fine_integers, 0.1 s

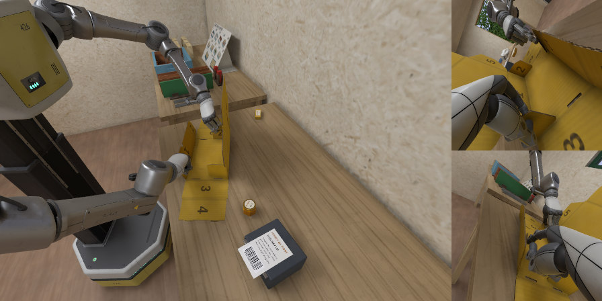R 527 -132 39, 6 23 -97, 25 94 24, 0, tips 27 86 102, 31 120 130, 5 44 71, -11 40 63. L 654 112 51, 47 -12 -87, -1 99 -14, 0, tips 17 -36 121, 21 -51 120, 7 -49 68, -11 -46 60. Base. Camera 718 -643 614, -4 74 -67, 100 0 -6
52720,-13179,3891,4021,30639,3705,0,2724,8568,10224,3085,11995,13049,544,4383,7061,-1074,4045,6306,65441,11215,5139,-625,26420,-1804,0,1742,-3625,12107,2079,-5063,11985,664,-4908,6766,-1111,-4622,6025,0,0,0

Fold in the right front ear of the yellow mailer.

53176,-13473,4804,4007,30659,3700,0,2734,8543,10243,3153,11944,13051,583,4339,6997,-1084,4118,6307,65474,11146,4140,-567,26482,-1864,0,2040,-6136,11048,2487,-3376,10815,657,-4913,6764,-1108,-4569,6049,-10,2,2
